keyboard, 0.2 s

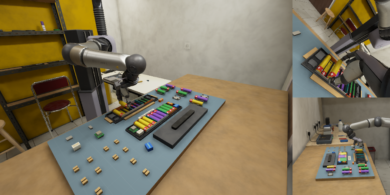R -112 275 525, 1 100 0, -68 1 74, 42, tips 13 2 105, 13 74 106, 5 38 52, -8 35 47. Base. Camera 350, -2 44 90, 100 4 0

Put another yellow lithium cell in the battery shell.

> a2 f7 x15
